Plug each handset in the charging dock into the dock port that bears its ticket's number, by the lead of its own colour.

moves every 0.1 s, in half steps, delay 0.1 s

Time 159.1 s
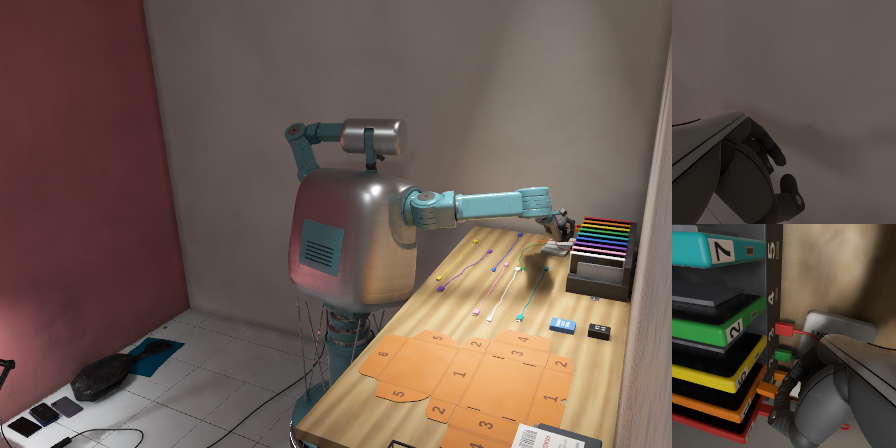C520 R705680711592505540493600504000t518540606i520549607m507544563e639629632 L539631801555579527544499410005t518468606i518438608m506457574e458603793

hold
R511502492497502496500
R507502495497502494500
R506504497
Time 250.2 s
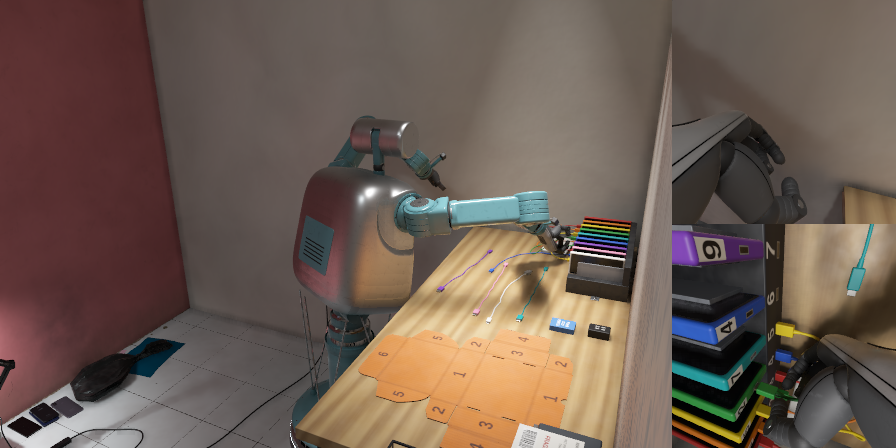C520 R694681692592500539500600500006t517532606i518562608m506543574e631626615 L597655767561579509513500401010t517471606i517435608m506457574e526598789

hold
Rt500503500i500495500
Rt500502500i500495500
Ri500495500
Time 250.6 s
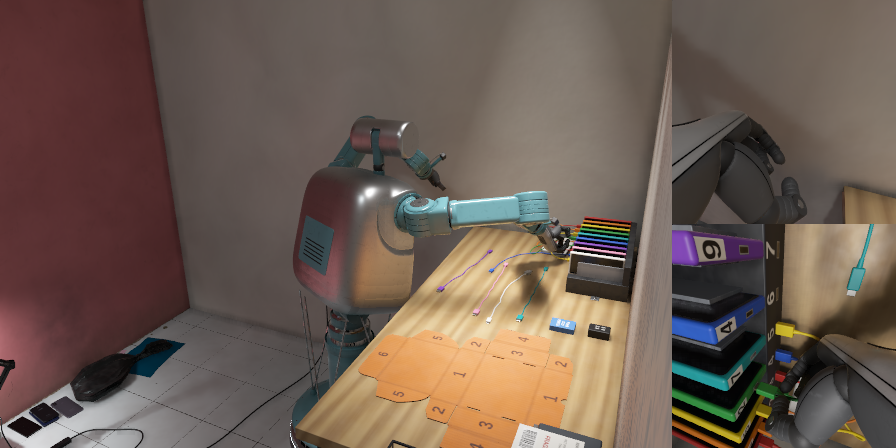C520 R694681692592500539500600500000t517536606i519556608m506543574e631626615 L597655767561579509513500401010t517471606i517435608m506457574e526598789

Rt500502500i501495500
Rt500502500i501495499
Rt500503500i501495499
R504500497501500503500t500504500i500495499
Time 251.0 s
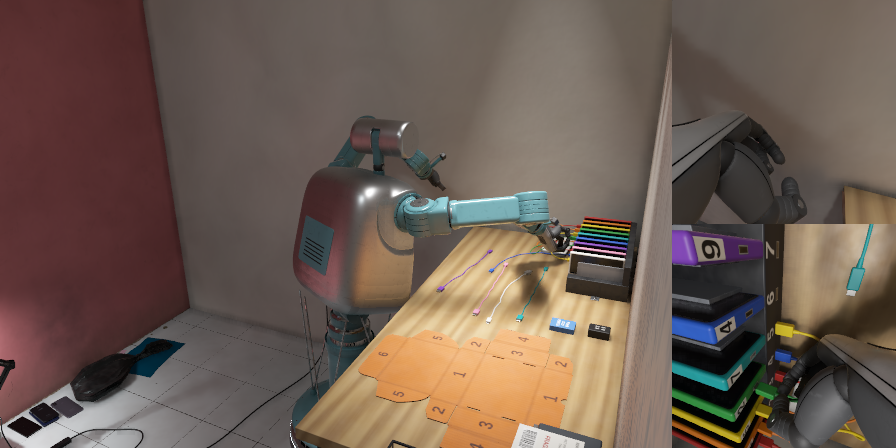C520 R694681692592500539499600500000t517537607i519552608m507543574e631626615 L597655767561579509513500401010t517471606i517435608m506457574e526598789

R506500497503500506500t500505500
R508500493505502507500t500501499i500499499
R511500492506502510500t502511493i502489492m500500498
R515500490504500509500t504521485i505481484m500500497
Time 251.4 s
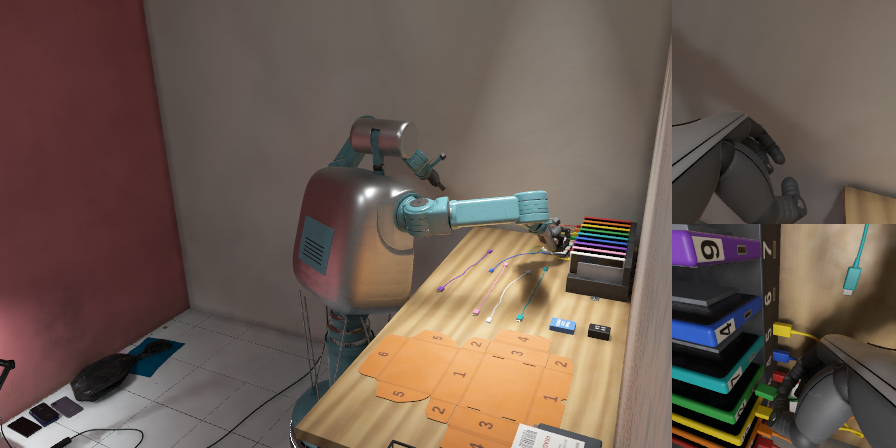C520 R694681692592504539495600503000t517539607i519551608m507543574e631626614 L597655768561579509513500401010t517471606i517435608m506457574e526598789

R516498488503500506500t505527479i506476478
R516500486t505525480m500500497
R518502487t505524481i506477480m500500497
R519502485m500500497
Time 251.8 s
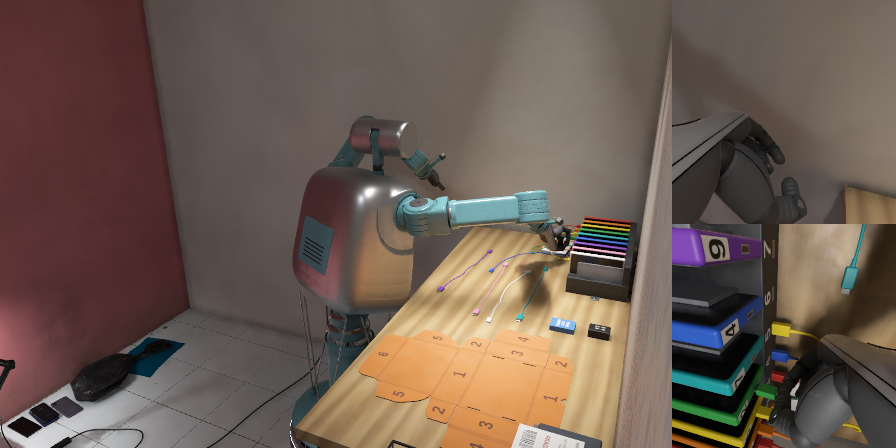C520 R694681692591506540491599505000t517541605i520550607m507544571e630626613 L597655768561579509513500401010t517471606i517435608m506457574e526598789

R516502488500502500500m500500497e500496500
Rm500500497e499492502
Rm500500497
Rm500500497
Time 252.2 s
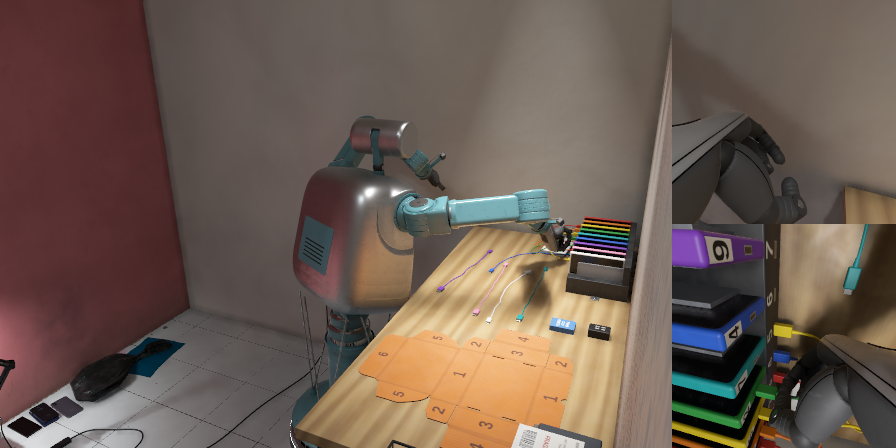C520 R695681691592507540490599506000t517542605i519550607m507544567e630625613 L597655768561579508513500401010t517471606i517435608m506457574e526598789

R512500490498502499500m500500497
R506500497492502489500
R499500502490502481500t505523482i506477481m500501499
R499498502492500485500t503517487i504484487m500500502
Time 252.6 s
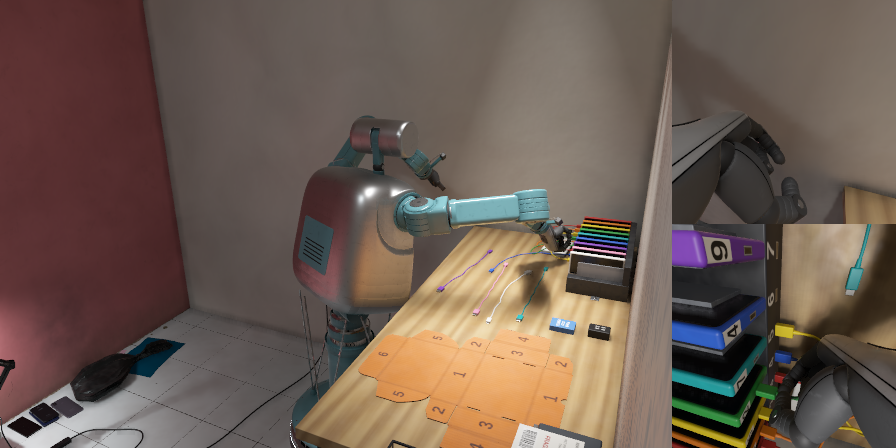C520 R695681691592503539495600502000t517541605i519550607m507544564e631625614 L597655767561579508513500401010t517471606i517435608m506457574e526598789

R499498502t501504496i501498496m500500507
Rt500494500i499508500m500499506
Rt500493501i498510501
Rt501493501i498509501m499500505
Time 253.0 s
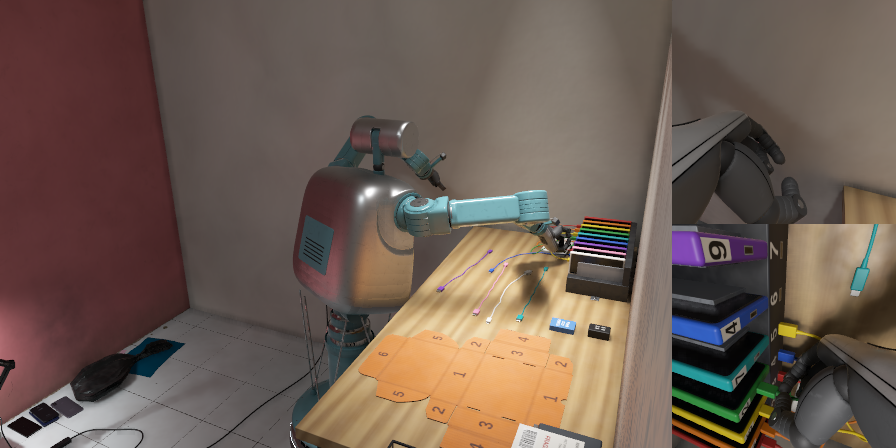C520 R695681692592500539500600500000t517539605i519555607m507543570e631626615 L597655767561579509513500401010t517471606i517435608m506457574e526598789

Ri499505501
Rt500499501i500501501m500500502
R496500498t500497500i500502500m500500502
R480500491t500495501i500504500
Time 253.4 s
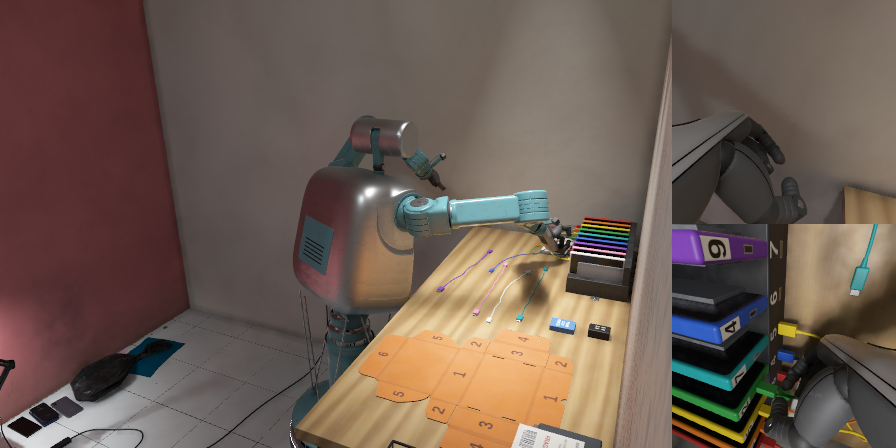C520 R694681692592500539500600500004t518533607i518561608m506543573e631626615 L597655767561579509513500401010t517471606i517435608m506457574e526598789

R458500485
R439500479500498500500t500497500
R429500476496494503500
R431500477486482509500
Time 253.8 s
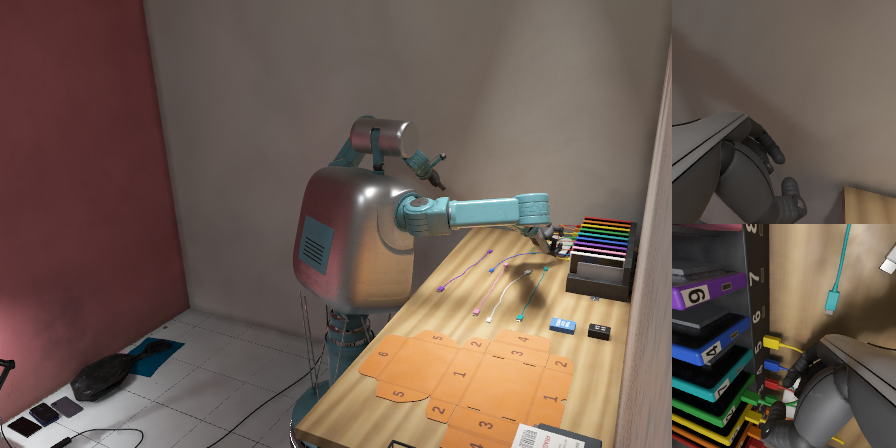C520 R685681688592500540500600500010t518529607i518565608m506543575e630626610 L597655767561579508513500401010t517471606i517435608m506457574e526598789

R440500482474468515500
R450500487466458518500e483484459
R458498494461452518500e486488467
R464498495458450516500
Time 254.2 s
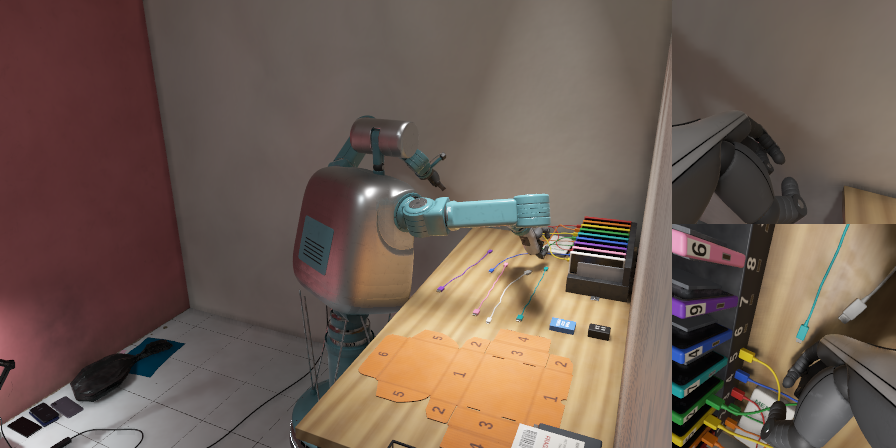C520 R672682685579519559492597479010t518529606i518565608m506543575e627624601 L597655767561579508513500401010t517471606i517435608m506457574e526598789

R467498494457450513500e493480492
R469500495455450508500e497490496
R469500495454448505500e501486507
R469500495454448501500e502478517
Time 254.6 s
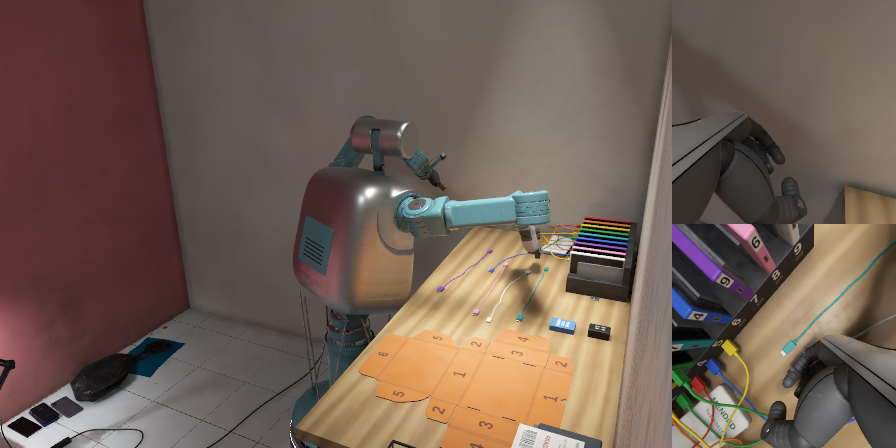C520 R664682684552546572498585447010t518529606i518565608m506543575e625621598 L597655767561579509513500401010t517471606i517435608m506457574e526598789

R469498495455450499500e504472522
R467500494455450494500
R467500494456450490500
R467502494456448488500
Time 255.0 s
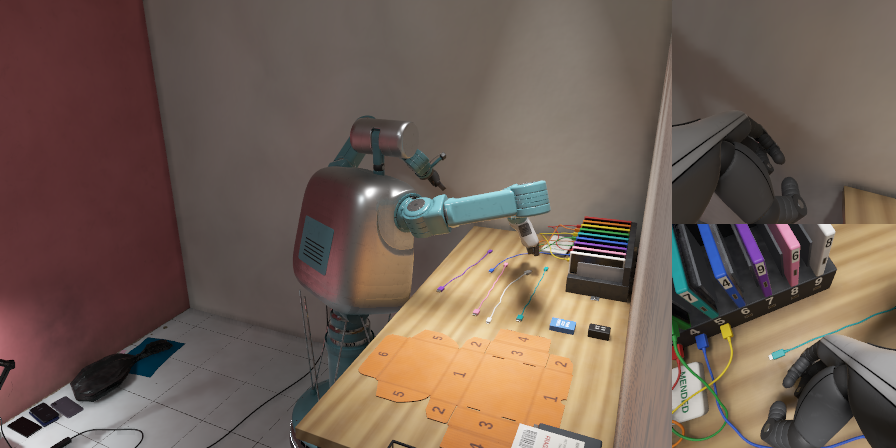C520 R656683683527569567524563426010t518529606i518565608m506543575e625615602 L597655767561579509513500401010t517471606i517435608m506457574e526598789

R467502494458450485500e506494519
R466502496460450481500
R466504496461450479500
R464504495463450476500e505494525
